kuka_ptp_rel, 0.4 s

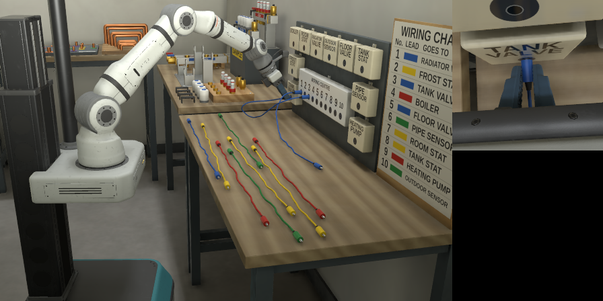R joints -38 44 72 -27 36 45, 697 430 83, 56 10 -82, 19 -98 1, 12. Torso joints 333. Base. Camera 417 -1463 526, 2 94 -33, 100 -2 0

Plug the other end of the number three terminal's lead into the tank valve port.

PTP_REL {A1 0.18, A2 0.52, A3 -0.62, A4 -0.02, A5 -0.37, A6 0.10}
GRIP(0.4)
